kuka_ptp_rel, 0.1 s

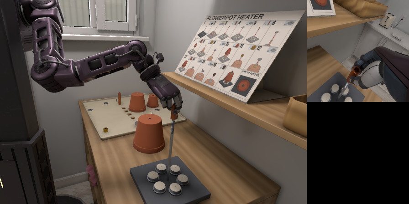R joints -51 9 106 95 28 -74 63, -237 -603 1089, 17 -29 -94, -84 -55 2, 10, tips 13 28 104, 20 50 105, 5 50 105, -8 36 47, -18 35 43. Torso joints 848. Base. Camera -762 -467 1319, 92 -13 -37, -12 -99 5

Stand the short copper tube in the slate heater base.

PTP_REL {A1 0.34, A2 -0.15, A3 -0.25, A4 -0.10, A5 -0.30, A6 0.38, A7 0.00}
GRIP(0.0)
